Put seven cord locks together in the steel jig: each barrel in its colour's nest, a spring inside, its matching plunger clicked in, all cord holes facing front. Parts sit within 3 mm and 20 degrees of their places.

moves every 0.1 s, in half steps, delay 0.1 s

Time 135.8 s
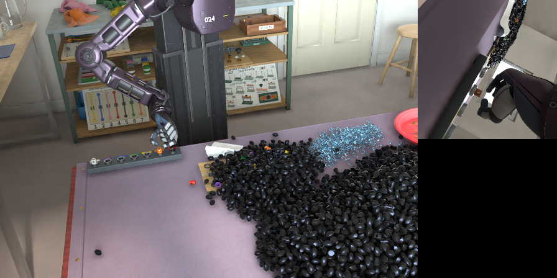C530 R446670547457531415589499455008t515525591i515553592m506536562r492533555l482532550e391613602

R513474490511494500500t500502499i500498499m500500499r500500499
R526480480522486500500t500501500i500499500m499500500r500501500
R534486475530480502500t500502499i500498499m500500499r500500499
R538490473534478501500t500501500m500500499r500500499l501501499
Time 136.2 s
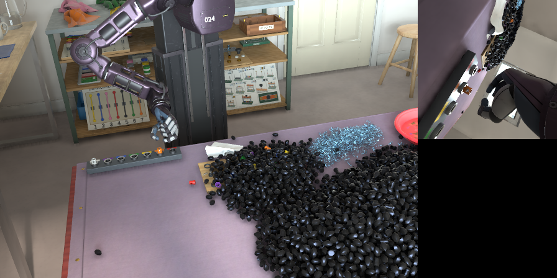C530 R449666544463540416592504461006t515526590i515552592m505536562r492534555l482532550e389607594

R540494473534478501500i500501500m500500501r500500501l501500500
R538496473534478501500i500501501r500500501
R538496473534478501500l500500501
R538496473535478500500
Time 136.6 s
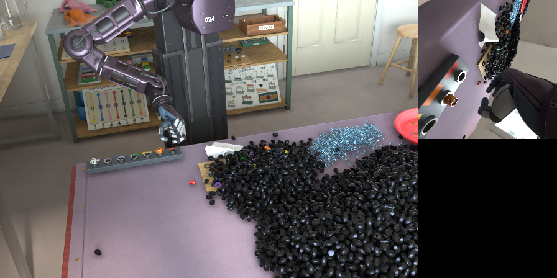C530 R458666538476561424597513480005t515527590i515553592m505536562r492534556l482533550e390598583

R538496473535480500500
R538498473534480501500
R539498471534478501500
R537496470535478500500
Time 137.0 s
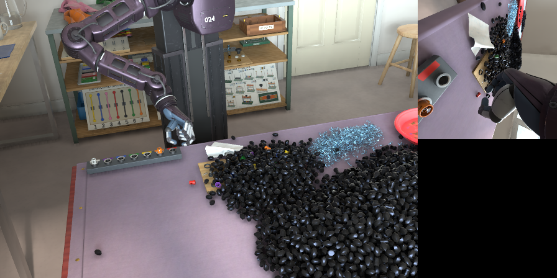C530 R465666533484575436598517495005t515527590i515553592m505536562r492534556l482533550e394594574

R537496470535480500500
R539496471535480500500
R540498472535478500500
R540498472535478500500
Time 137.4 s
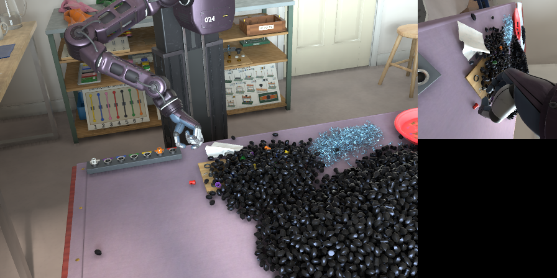C530 R472666527492588454598516514005t515527590i515553592m505536562r492534556l482533550e400594566

R541498474535478500500
R541500474535478500500
R540504473535478500500
R540510473535478500500
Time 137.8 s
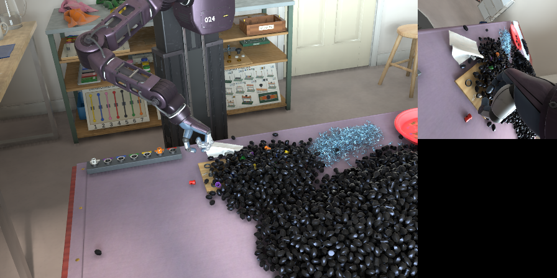C530 R480666522498597475594510532005t515527590i515553592m505536562r492534556l482533550e411601559

R534520475534478501500
R528528481532480501500
R515534491522486500500
R505534498
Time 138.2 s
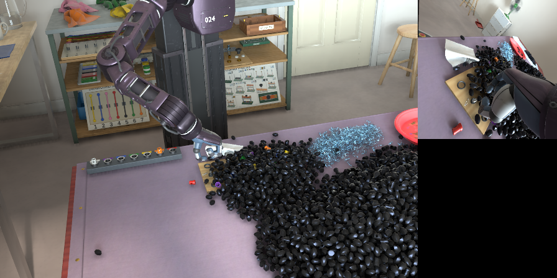C530 R487671518500600499588500547005t515527590i515553592m505536562r492534556l482533550e428608553

R499522502
hold
hold
hold
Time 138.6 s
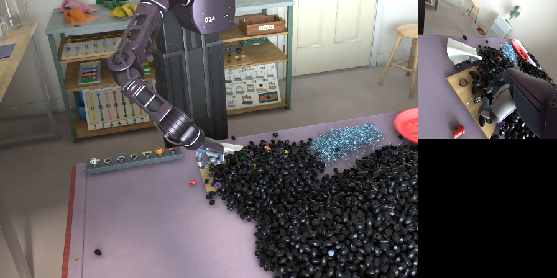C530 R487675518500600501588500548005t515527590i515553592m505536562r492534556l482533550e430610553

hold
hold
R499500502
hold
hold
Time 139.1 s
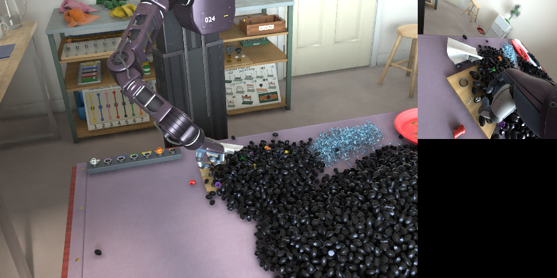C530 R487675518500600500588500548005t515527590i515553592m505536562r492534556l482533550e430610554

hold
hold
hold
R501498503
